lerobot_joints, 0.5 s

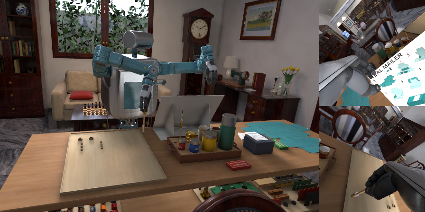R joints 120 19 -110 110 81 -98 136, 477 -118 1021, -1 0 -100, 65 -76 -1, 2, tips 14 35 124, 23 48 124, 5 56 126. L joints 102 76 -63 113 86 -85 26, 469 360 1153, 0 0 -100, -98 17 0, 28, tips 15 -26 124, 23 -68 126, 7 -68 125. Torso joints 295. Base. Camera 1518 -693 1391, -81 52 -28, 52 85 6
{"right_j1.pos": 120.4, "right_j2.pos": 18.9, "right_j3.pos": -110.5, "right_j4.pos": 109.6, "right_j5.pos": 80.8, "right_j6.pos": -97.8, "right_j7.pos": 135.8, "right_grip.pos": 2, "right_thumb_x.pos": 14.5, "right_thumb_y.pos": 35.3, "right_thumb_z.pos": 124.0, "right_index_x.pos": 22.6, "right_index_y.pos": 48.4, "right_index_z.pos": 123.5, "right_middle_x.pos": 5.2, "right_middle_y.pos": 56.0, "right_middle_z.pos": 125.6, "left_j1.pos": 101.5, "left_j2.pos": 76.2, "left_j3.pos": -63.0, "left_j4.pos": 112.6, "left_j5.pos": 85.9, "left_j6.pos": -84.8, "left_j7.pos": 26.3, "left_grip.pos": 29, "left_thumb_x.pos": 15.0, "left_thumb_y.pos": -25.6, "left_thumb_z.pos": 124.2, "left_index_x.pos": 23.5, "left_index_y.pos": -68.5, "left_index_z.pos": 125.6, "left_middle_x.pos": 6.7, "left_middle_y.pos": -68.4, "left_middle_z.pos": 125.4, "t1.pos": 294.9, "forward.pos": 0.0, "left.pos": 0.0, "turn_left.pos": 0.0}

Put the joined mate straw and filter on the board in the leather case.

{"right_j1.pos": 117.2, "right_j2.pos": 8.3, "right_j3.pos": -108.3, "right_j4.pos": 83.7, "right_j5.pos": 74.0, "right_j6.pos": -80.2, "right_j7.pos": 96.7, "right_grip.pos": 0, "right_thumb_x.pos": 11.5, "right_thumb_y.pos": 46.3, "right_thumb_z.pos": 120.0, "right_index_x.pos": 22.6, "right_index_y.pos": 47.4, "right_index_z.pos": 123.0, "right_middle_x.pos": 5.1, "right_middle_y.pos": 44.1, "right_middle_z.pos": 119.6, "left_j1.pos": 101.7, "left_j2.pos": 76.2, "left_j3.pos": -62.9, "left_j4.pos": 112.6, "left_j5.pos": 86.1, "left_j6.pos": -85.0, "left_j7.pos": 26.3, "left_grip.pos": 29, "left_thumb_x.pos": 15.2, "left_thumb_y.pos": -25.7, "left_thumb_z.pos": 124.2, "left_index_x.pos": 23.4, "left_index_y.pos": -68.5, "left_index_z.pos": 125.6, "left_middle_x.pos": 6.6, "left_middle_y.pos": -67.8, "left_middle_z.pos": 125.4, "t1.pos": 293.7, "forward.pos": 0.0, "left.pos": 0.0, "turn_left.pos": 0.0}
